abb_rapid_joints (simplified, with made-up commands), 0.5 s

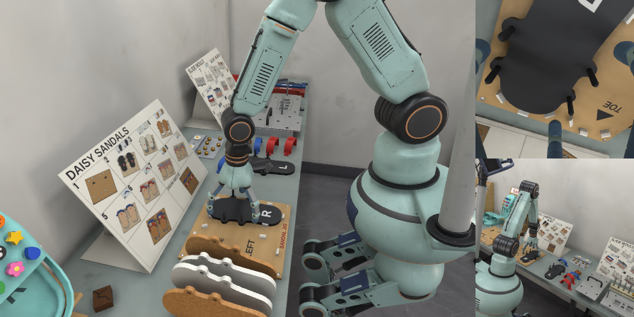R joints -18 24 123 -7 22 -66, 362 129 33, 3 2 -100, 1 100 2, 131, tips 0 -77 146, 62 36 146, -62 36 147. Torso joints 203. Base. Camera 201 724 587, 21 -81 -54, -97 -24 -1
MoveAbsJ [-17.7,24.1,122.8,-7.2,21.6,-65.6], v10, fine, tool0;
g_MoveTo 130.6;
Set_thumb [0.0,-76.6,146.5];
Set_index [62.1,35.7,146.4];
Set_middle [-61.9,36.3,146.8];
Set_torso [202.7];
Set_base [0.0,0.0,0.0];

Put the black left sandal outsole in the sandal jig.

MoveAbsJ [-2.3,18.1,127.8,0.4,22.5,-87.7], v300, fine, tool0;
g_MoveTo 131.8;
Set_thumb [0.0,-73.9,146.5];
Set_index [63.9,36.5,146.2];
Set_middle [-64.3,37.1,146.1];
